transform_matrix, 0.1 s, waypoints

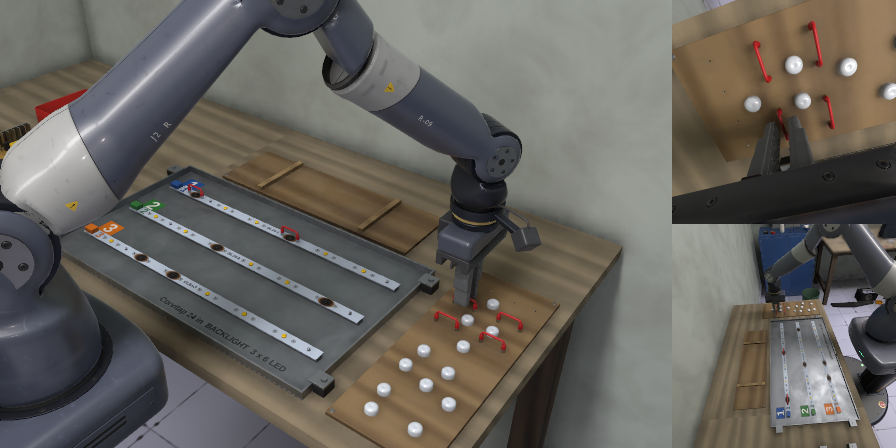R 531 -282 25, 1 0 -100, -100 1 -1, 13. Base. Camera -195 -599 640, 67 50 -55, 60 -80 1
matrix: -0.009 -1.000 0.006 0.531 -1.000 0.009 -0.002 -0.282 0.002 -0.006 -1.000 0.025; gripper: 0.013
base: 0.000 0.000 0.000

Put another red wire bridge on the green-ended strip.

matrix: -0.016 -1.000 0.007 0.530 -1.000 0.017 0.003 -0.283 -0.004 -0.007 -1.000 0.022; gripper: 0.000
base: 0.001 0.000 -0.001
